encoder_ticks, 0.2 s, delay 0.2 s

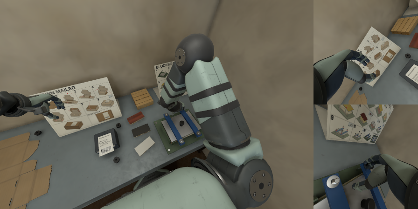R joints 128 1 8 123 41 10 68, 431 -300 112, 1 0 -100, 47 -89 0, 59, tips 12 1 104, 20 77 105, 4 68 104, -8 33 56. L joints 160 47 37 118 51 -10 -34, 481 246 349, 1 0 -100, -99 17 -1, 36, tips 12 -15 104, 20 -63 105, 6 -63 105, -8 -34 55. Torso joints 821. Base. Head -23 53. Camera 118 -25 696, 56 -24 -79, -39 -92 0
3508,2057,2139,3452,2510,2163,2818,59,12,1,104,20,77,105,4,68,104,-8,33,56,3871,2582,2467,3391,2625,1935,1661,36,12,-15,104,20,-63,105,6,-63,105,-8,-34,55,821,0,0,2048,1788,2647

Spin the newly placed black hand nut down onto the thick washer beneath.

3513,2101,2095,3460,2484,2204,2767,66,12,1,104,20,78,105,6,83,105,-8,33,56,3879,2584,2468,3399,2629,1935,1665,35,12,-15,104,20,-63,105,6,-64,105,-8,-34,55,820,0,0,2049,1789,2647
